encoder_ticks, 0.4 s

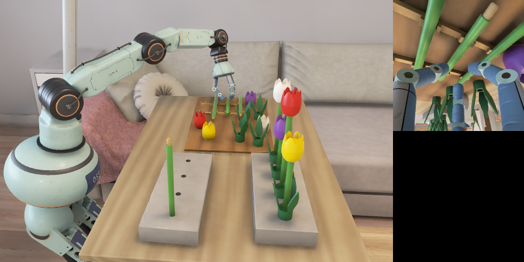R joints -44 59 33 -30 86 51, 538 393 71, 22 -34 -91, 97 -1 24, 34, tips 0 -25 147, 22 13 147, -22 12 147. Torso joints 240. Base. Camera 533 -1145 665, -8 89 -45, 100 8 -1
1545,2721,2427,1703,3032,2625,34,0,-25,147,22,13,147,-22,12,147,240,0,0,2048

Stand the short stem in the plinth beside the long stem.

1553,2730,2470,1701,2984,2644,33,0,-26,147,21,12,147,-22,12,147,240,0,0,2048
